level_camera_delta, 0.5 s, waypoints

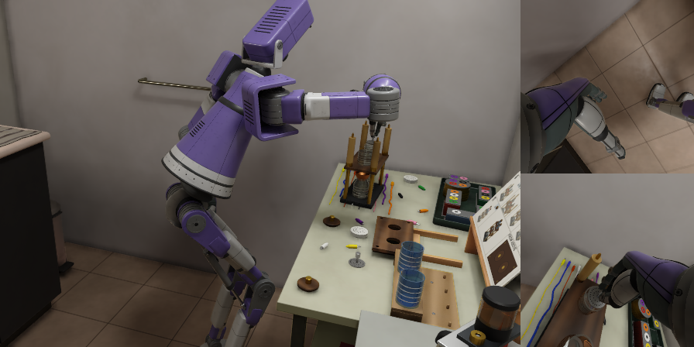R 461 505 1764, 1 100 1, 51 -1 86, 5, tips 15 34 124, 25 53 125, 6 54 125, -11 43 56. L -199 1027 1923, -25 59 -76, -7 -80 -60, 96, tips 15 12 123, 21 -106 124, 4 -106 125, -13 -107 122. Base. Camera 1512, 2 37 93, 100 -5 0

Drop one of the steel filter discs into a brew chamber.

R500522500500500500495t501511496i498493497m499495498r500500500 B500500500
